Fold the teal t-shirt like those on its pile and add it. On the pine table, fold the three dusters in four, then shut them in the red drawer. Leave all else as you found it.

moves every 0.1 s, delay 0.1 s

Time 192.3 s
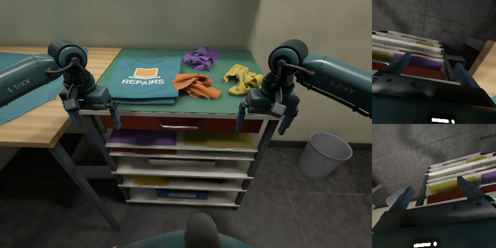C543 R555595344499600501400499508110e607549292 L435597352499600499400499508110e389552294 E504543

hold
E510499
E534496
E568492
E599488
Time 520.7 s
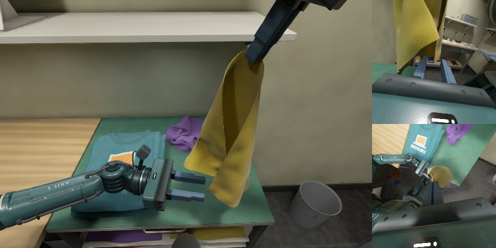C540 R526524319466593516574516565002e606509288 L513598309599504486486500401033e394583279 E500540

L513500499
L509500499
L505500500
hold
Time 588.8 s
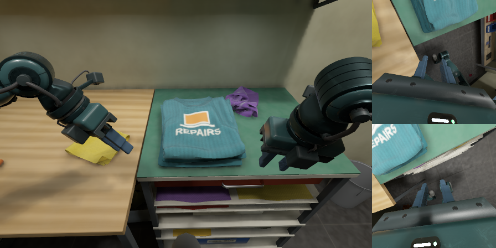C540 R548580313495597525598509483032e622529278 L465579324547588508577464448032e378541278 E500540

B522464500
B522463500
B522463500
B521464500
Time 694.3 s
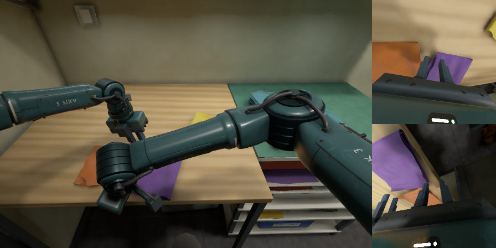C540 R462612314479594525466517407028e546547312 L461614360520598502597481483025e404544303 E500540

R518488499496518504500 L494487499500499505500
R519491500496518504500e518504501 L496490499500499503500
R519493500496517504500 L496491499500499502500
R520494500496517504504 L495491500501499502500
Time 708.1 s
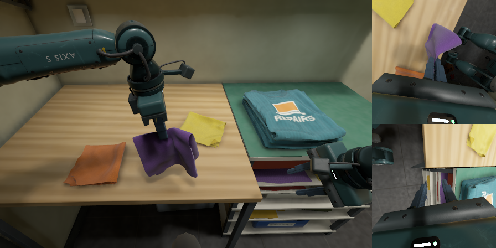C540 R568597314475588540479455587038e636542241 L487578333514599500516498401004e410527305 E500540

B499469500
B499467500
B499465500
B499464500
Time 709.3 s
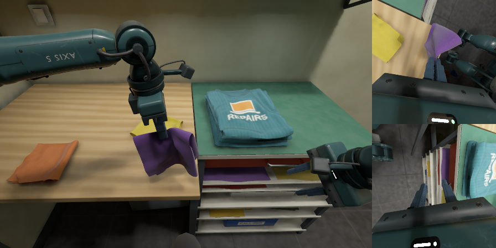C540 R568597314475588540479455587038e636542241 L487578333513599500516498401004e410527305 E500540

R499500500 B499475500
B499478500
B500482500
B500486500
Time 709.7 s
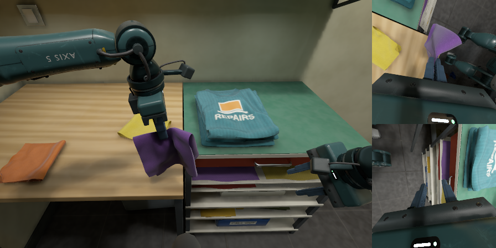C540 R567597314475588540479455587038e635542241 L487578333513599500516498401004e410527305 E500540

B499490500
B499494500
hold
hold
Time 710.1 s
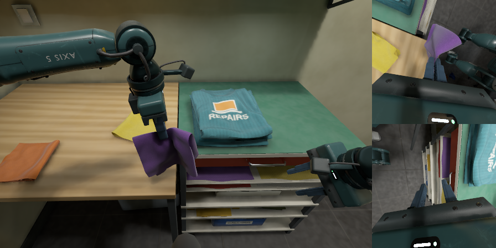C540 R567597314475588540479455587038e635542241 L487578333513599500516498401004e410527305 E500540

hold
hold
hold
hold
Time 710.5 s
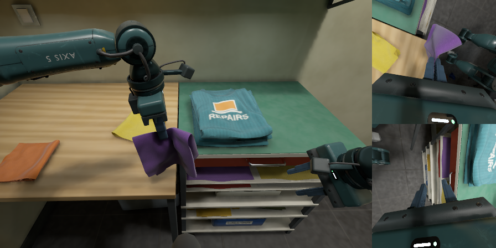C540 R568597313475588540479455587038e635542241 L487578333513599500516498401004e410527305 E500540

hold
hold
hold
hold
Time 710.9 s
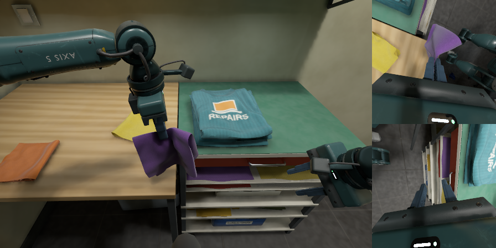C540 R568597313475588540479455587038e635542241 L487578333513599500516498401004e410527305 E500540

hold
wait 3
R499500500
R496501501499501503500
R490503502497504508500
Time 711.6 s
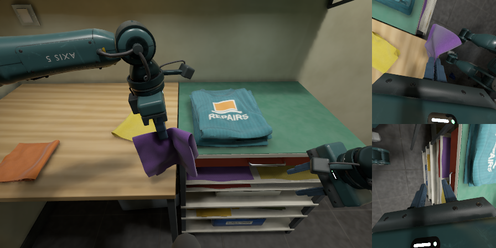C540 R567597314475588540479455587038e635542241 L487578333513599500516498401004e410527305 E500540

R484505503496507513500
R478505504494509518500
R473505506492512524500
R470504509489516529500
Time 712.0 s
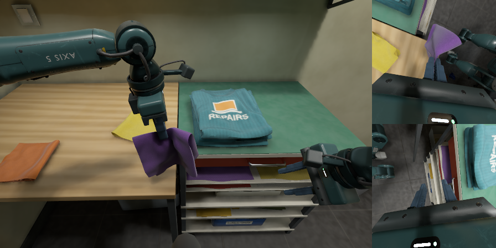C540 R561599315462585537496458591038e635543244 L487578333513599500516498401004e410527305 E500540

R469502513487520532500
R470501518485524535500e496517511
R475500523482527537500
R483501527480530538500
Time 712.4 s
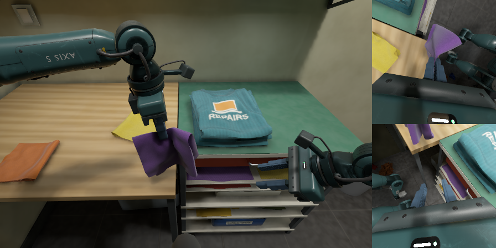C540 R547600321436566538539485591038e634548249 L487578333513599500516498401004e410527305 E500540

R491504532479533539500
R502509535478536539500
R514515536478538538500
R524523534480538536500
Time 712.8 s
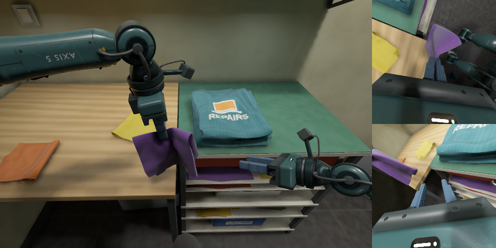C540 R543602335427539557569545557038e632556253 L487578333513599500516498401004e410527305 E500540

R533531529481538534500
R540537522482538531500
R544541514484537527500
R544542506487534523500
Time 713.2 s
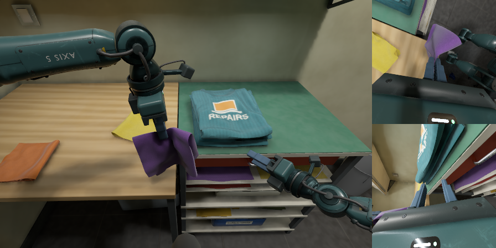C540 R557615348452526584549587501038e629567253 L487578333513599500516498401004e410527305 E500540

R542540499489530518500
R537536494491527514500
R530529492493522511500
R522522492495516508500
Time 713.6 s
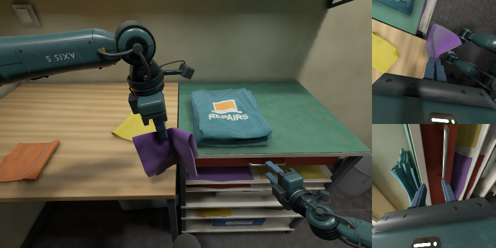C540 R575632348486532594514594470038e626575251 L487578333513599500516498401004e410527305 E500540

R513514495497509504500
R505506497499504501500
hold
R500500500500500500500
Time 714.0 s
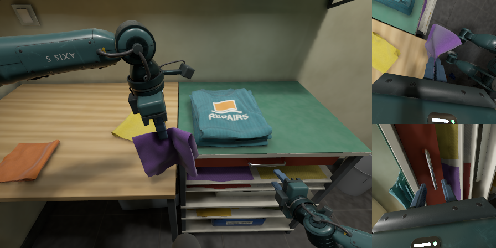C540 R582639346498536593501593464038e625577249 L487578333513599500516498401004e410527305 E500540

hold
hold
R499500503
R499501507500500500497
R500504513501500500500
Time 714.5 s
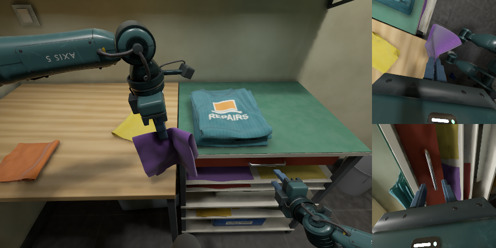C540 R582639346498536593501593464038e625578250 L487578333513599500516498401004e410527305 E500540

R500506520502500500497
R499506522502500500500
R499505521502501500500
R500505518502501500500
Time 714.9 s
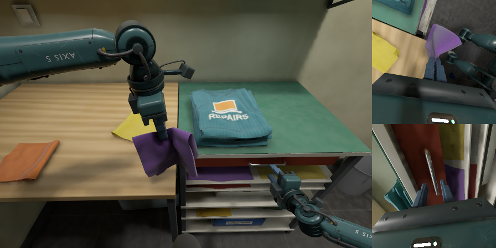C540 R582641355499533594501594467033e621582253 L487578333513599500516498401004e410527305 E500540

R500504516502500500500
R500504514
R499504512
R500504511
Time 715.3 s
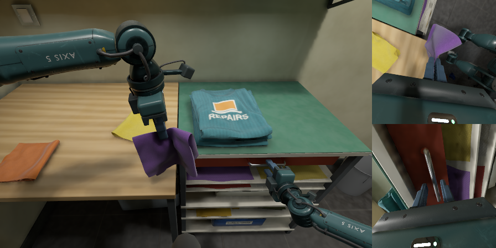C540 R582643362499531595500595469033e617586257 L487578333513599500516498401004e410527305 E500540

R499503510
R500503509
R500503507
R500501505
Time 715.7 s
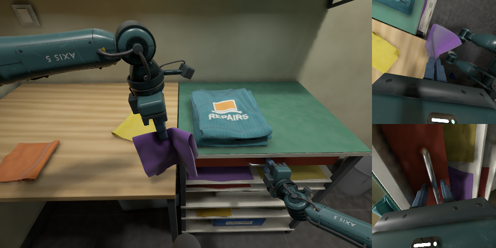C540 R582645366499531595500595469033e614588259 L487578333513599500516498401004e410527305 E500540

R500500503
hold
hold
R500500500500500500495
hold
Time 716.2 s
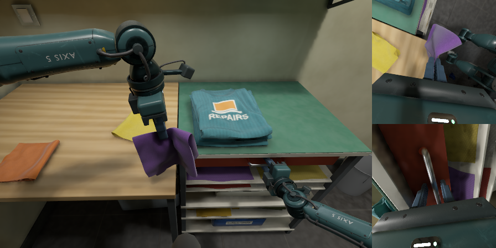C540 R582645367499531595500595469033e613589260 L487578333513599500516498401004e410527305 E500540

hold
hold
R500500500500500500488
hold
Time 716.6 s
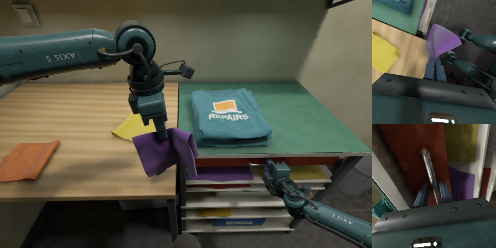C540 R582645367499531595500595469023e613589260 L487578333513599500516498401004e410527305 E500540

R500501499500500500488
hold
hold
R500498500500501500494
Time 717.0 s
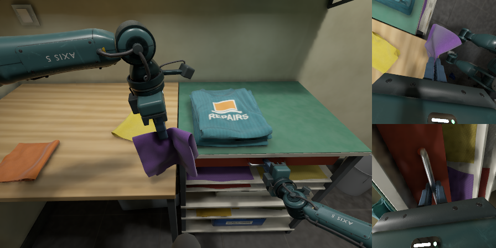C540 R582646367499531595500595469012e613589260 L487578333513599500516498401004e410527305 E500540

R500498500500501500494
hold
R500498500501500500500
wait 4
R500497500
hold
hold
R500497499
R500497498
R500497495
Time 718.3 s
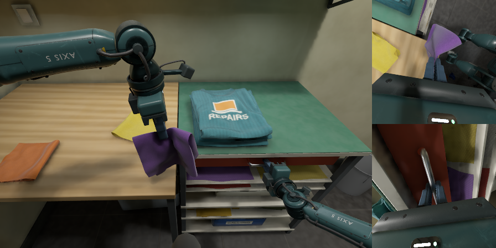C540 R582646367499532595500595468012e613589260 L487578333513599500516497401004e410527305 E500540

R500497491
R500497489
R500497488
R500497486e507494494
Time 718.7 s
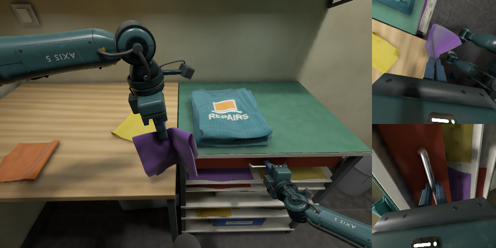C540 R582646364499531595500595469012e614588258 L487578333513599500516497401004e410527305 E500540

R500497485
R500497484
R500497483
R500497482
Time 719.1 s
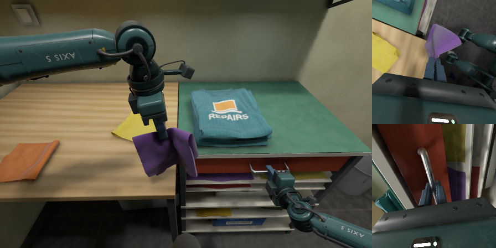C540 R582646358499531595500595469012e617587255 L487578333513599500516497401004e410527305 E500540

R500497481
R501497480
R501497478
R501497477
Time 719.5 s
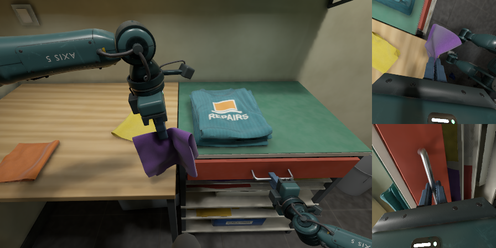C540 R582646350499531595501595469012e620585250 L487578333513599500516497401004e410527305 E500540

R501497476
R501497474
R501497473
R501498472
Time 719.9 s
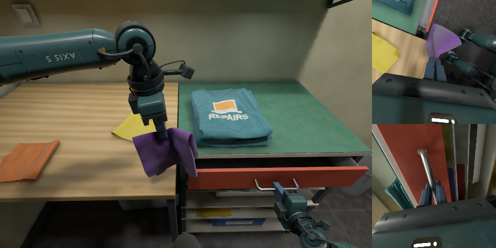C540 R582645339499531595501595469012e622582245 L487578333513599500516497401004e410527305 E500540

R501498471500501500500
R501498469e508488491
R502498467
R502498466
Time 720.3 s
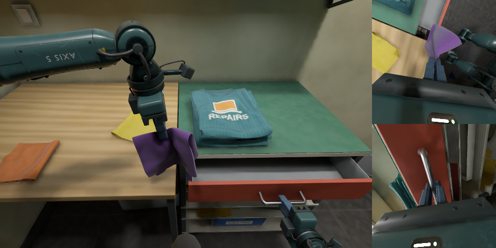C540 R582645327499531595500595469012e625578241 L487578333513599500516497401004e410527305 E500540

R502498467
R501498474
R501498484
R501498493
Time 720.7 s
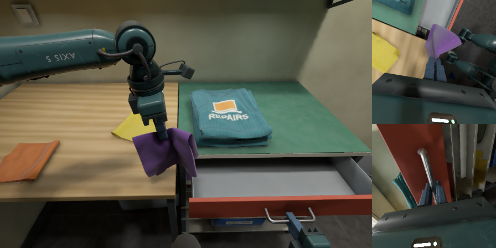C540 R582645314499531595500595469012e627575236 L487578333513599500516497401004e410527305 E500540

R501498497
hold
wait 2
R501498497
R501498495
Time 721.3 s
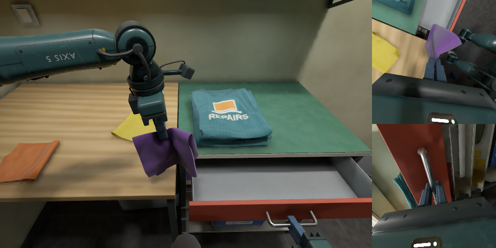C540 R582645312499531595500595469012e627575236 L487578333513599500516497401004e410527305 E500540

R501498491
R501498488
R501498487
R501498487
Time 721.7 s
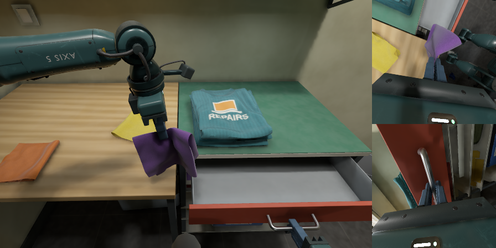C540 R582645309499531595500595469012e628574235 L487578333513599500516497401004e410527305 E500540

R501498486
R500498486
R500498487
R500498487
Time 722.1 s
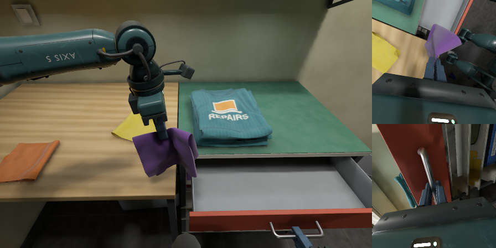C540 R582645304499531595500595469012e628573233 L487578333513599500516497401004e410527305 E500540

R500498487
R500498486
R500498486
R500498487
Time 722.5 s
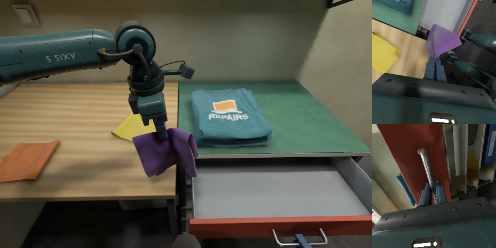C540 R582645299499531595500595469012e629572232 L487578333513599500516497401004e410527305 E500540

R499498487
R499498487
R499498486
R499498487
